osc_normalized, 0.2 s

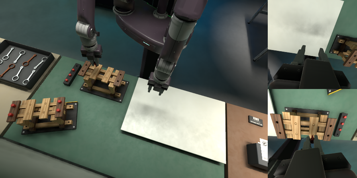R 403 -82 190, 0 -1 -100, 64 -76 1, 15. L 302 271 179, 0 0 -100, 42 -91 0, 48. Base. Camera 650 388 819, -38 -28 -88, -67 74 5

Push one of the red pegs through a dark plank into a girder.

[-0.044, 0.277, -0.003, 0.000, 0.000, 0.000, 0.78, 0.000, 0.000, 0.000, 0.000, 0.000, 0.000, -0.02, 0.000, 0.000, 0.000]
